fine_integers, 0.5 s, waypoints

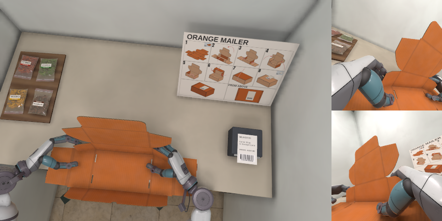R 895 -110 910, 20 89 -40, 85 5 53, 60, tips 31 21 153, 30 102 154, 6 101 154. L 866 196 930, 5 -87 -50, -100 -5 -1, 55, tips 22 -20 153, 30 -97 154, 6 -96 155. Base. Camera 782 -181 1895, 31 4 -95, 12 -99 0
89532,-11034,91019,-12954,-19546,-14286,5998,3091,2120,15269,2976,10167,15435,581,10149,15408,86609,19557,92981,16292,-15498,9541,5549,2162,-2030,15298,3000,-9664,15437,592,-9573,15453,0,0,0

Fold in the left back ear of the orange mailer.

89457,-11044,90260,-12929,-19699,-14357,6897,2128,1233,15293,2983,10076,15442,584,10131,15410,83007,13201,93321,19697,-16812,8731,5530,2164,-2071,15296,2993,-9648,15433,597,-9602,15458,-1,7,-1
